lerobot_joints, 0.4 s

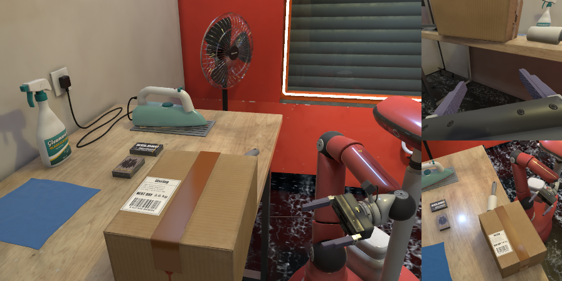R joints -56 -31 18 126 -76 88 -100, 282 134 832, 95 -31 -9, -27 -92 27, 102. Torso joints 71. Camera 808 619 1411, -41 -80 -44, -88 48 -5
{"j1.pos": -55.9, "j2.pos": -31.0, "j3.pos": 17.8, "j4.pos": 125.8, "j5.pos": -75.8, "j6.pos": 87.7, "j7.pos": -100.2, "grip.pos": 93, "t1.pos": 71.3}

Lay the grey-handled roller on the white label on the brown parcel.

{"j1.pos": -54.9, "j2.pos": -34.3, "j3.pos": 9.6, "j4.pos": 120.4, "j5.pos": -70.8, "j6.pos": 79.4, "j7.pos": -87.4, "grip.pos": 84, "t1.pos": 71.3}
